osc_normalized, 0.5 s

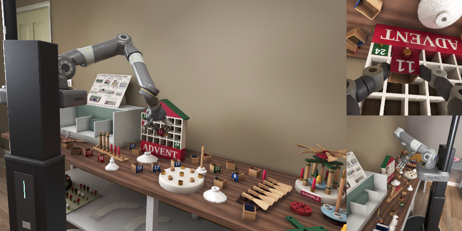R 358 -442 219, 57 -6 -82, 11 99 0, 37, tips 0 -32 175, 30 95 176, 0 28 178, -30 95 176. Base. Camera -847 -867 517, 95 28 -16, 29 -96 5

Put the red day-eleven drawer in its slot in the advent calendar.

[0.281, -0.066, 0.020, 0.003, 0.008, 0.013, 0.71, 0.000, 0.000, 0.000, 0.000, 0.000, 0.000, 0.000, 0.000, 0.000, 0.000, 0.000, 0.000, 0.000, 0.000, 0.000]
